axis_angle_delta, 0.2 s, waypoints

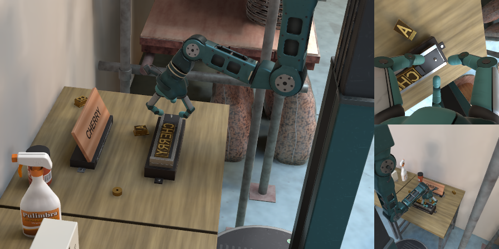R 373 -84 833, -1 -29 -96, -86 -49 16, 53, tips 0 -36 141, 29 17 140, -31 18 141. Camera 227 1406 1791, 5 -83 -56, -99 -11 6

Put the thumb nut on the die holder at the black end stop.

position: 0.8 1.9 0.3; rotation: 0.48 -0.55 0.68 6.5; gripper: 3.4; thumb: 0.0 1.1 -0.5; index: -0.7 -0.4 -0.3; middle: 0.9 -0.5 -0.4
